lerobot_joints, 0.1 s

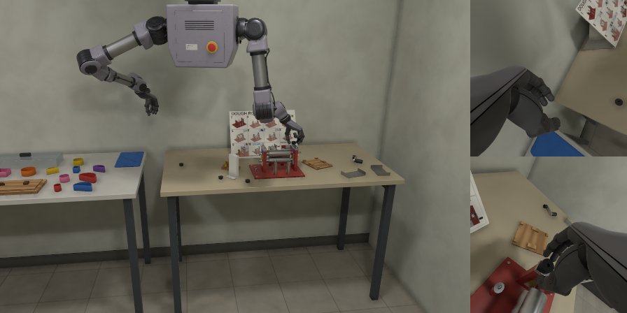R joints -11 8 87 -30 -68 82, 354 -420 164, -1 0 -100, 34 -94 0, 35, tips 14 22 124, 23 71 125, 5 72 125, -11 40 65, -27 38 59. L joints -46 62 126 25 -32 26, 318 385 311, 1 0 -100, -94 34 0, 31, tips 15 -24 124, 23 -70 125, 5 -70 125, -13 -70 121, -33 -71 109. Torso joints 762. Base. Camera -1744 -384 822, 93 13 -34, 14 -99 0
{"right_j1.pos": -10.9, "right_j2.pos": 8.0, "right_j3.pos": 87.1, "right_j4.pos": -29.8, "right_j5.pos": -67.5, "right_j6.pos": 81.6, "right_grip.pos": 36, "right_thumb_x.pos": 14.4, "right_thumb_y.pos": 22.0, "right_thumb_z.pos": 123.8, "right_index_x.pos": 22.7, "right_index_y.pos": 71.4, "right_index_z.pos": 125.0, "right_middle_x.pos": 5.0, "right_middle_y.pos": 71.7, "right_middle_z.pos": 124.8, "right_ring_x.pos": -11.3, "right_ring_y.pos": 40.0, "right_ring_z.pos": 65.3, "right_little_x.pos": -27.0, "right_little_y.pos": 37.5, "right_little_z.pos": 58.8, "left_j1.pos": -45.8, "left_j2.pos": 61.7, "left_j3.pos": 125.9, "left_j4.pos": 25.0, "left_j5.pos": -32.0, "left_j6.pos": 25.8, "left_grip.pos": 32, "left_thumb_x.pos": 14.7, "left_thumb_y.pos": -24.0, "left_thumb_z.pos": 124.2, "left_index_x.pos": 22.5, "left_index_y.pos": -69.9, "left_index_z.pos": 125.4, "left_middle_x.pos": 5.0, "left_middle_y.pos": -69.9, "left_middle_z.pos": 125.2, "left_ring_x.pos": -12.9, "left_ring_y.pos": -70.2, "left_ring_z.pos": 121.4, "left_little_x.pos": -33.1, "left_little_y.pos": -71.1, "left_little_z.pos": 109.4, "t1.pos": 762.3, "forward.pos": 0.0, "left.pos": 0.0, "turn_left.pos": 0.0}

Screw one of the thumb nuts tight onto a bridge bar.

{"right_j1.pos": -18.2, "right_j2.pos": 14.3, "right_j3.pos": 92.9, "right_j4.pos": -16.8, "right_j5.pos": -49.1, "right_j6.pos": 55.1, "right_grip.pos": 36, "right_thumb_x.pos": 14.5, "right_thumb_y.pos": 22.3, "right_thumb_z.pos": 123.9, "right_index_x.pos": 23.1, "right_index_y.pos": 71.0, "right_index_z.pos": 124.9, "right_middle_x.pos": 5.0, "right_middle_y.pos": 71.1, "right_middle_z.pos": 124.7, "right_ring_x.pos": -11.4, "right_ring_y.pos": 40.0, "right_ring_z.pos": 65.8, "right_little_x.pos": -27.2, "right_little_y.pos": 37.7, "right_little_z.pos": 59.1, "left_j1.pos": -45.7, "left_j2.pos": 61.5, "left_j3.pos": 125.9, "left_j4.pos": 24.9, "left_j5.pos": -32.1, "left_j6.pos": 25.6, "left_grip.pos": 32, "left_thumb_x.pos": 14.6, "left_thumb_y.pos": -24.1, "left_thumb_z.pos": 124.2, "left_index_x.pos": 22.2, "left_index_y.pos": -69.9, "left_index_z.pos": 125.4, "left_middle_x.pos": 5.0, "left_middle_y.pos": -69.4, "left_middle_z.pos": 125.2, "left_ring_x.pos": -12.4, "left_ring_y.pos": -70.3, "left_ring_z.pos": 121.4, "left_little_x.pos": -32.9, "left_little_y.pos": -71.3, "left_little_z.pos": 109.4, "t1.pos": 762.3, "forward.pos": 0.0, "left.pos": 0.2, "turn_left.pos": 0.0}
